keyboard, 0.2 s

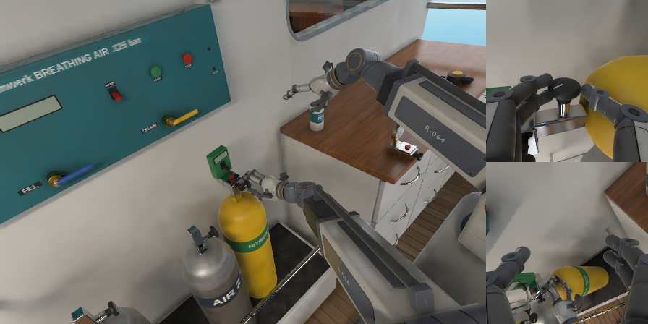R 120 448 827, -57 63 53, 80 58 18, 93, tips 0 -56 146, 12 55 146, -12 55 147. L -96 686 712, -76 28 59, 20 96 -20, 34, tips 0 26 145, 12 -26 147, -12 -24 147. Camera 715, -11 63 77, 99 17 0

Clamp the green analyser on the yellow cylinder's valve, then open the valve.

L> x17 thumb 0 -4 -1 index 0 3 0 middle 0 2 -1
